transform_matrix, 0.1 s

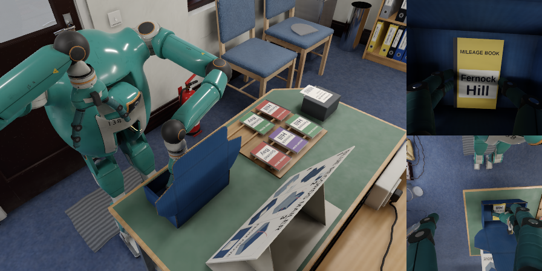R 335 -162 312, 0 0 -100, 0 100 0, 126, tips 0 -75 146, 12 74 147, -12 74 147. L 466 -1 21, 13 0 -99, 0 -100 0, 77, tips 0 51 145, 12 -43 147, -12 -43 146. Base. Camera 971 -379 847, -53 49 -69, 70 71 -4
right matrix: -1.000 0.000 0.002 0.335 0.000 1.000 0.002 -0.162 -0.002 0.002 -1.000 0.312; gripper: 0.126; thumb: 0.000 -0.075 0.146; index: 0.012 0.074 0.147; middle: -0.012 0.074 0.147
left matrix: 0.991 0.004 0.131 0.466 0.004 -1.000 0.000 -0.001 0.131 0.001 -0.991 0.021; gripper: 0.077; thumb: 0.000 0.051 0.145; index: 0.012 -0.043 0.147; middle: -0.012 -0.043 0.146
base: 0.000 0.000 0.000

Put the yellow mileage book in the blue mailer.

left matrix: 0.991 0.004 0.132 0.466 0.004 -1.000 -0.003 -0.001 0.132 0.003 -0.991 0.024; gripper: 0.080; thumb: 0.000 0.053 0.145; index: 0.012 -0.046 0.147; middle: -0.012 -0.046 0.146
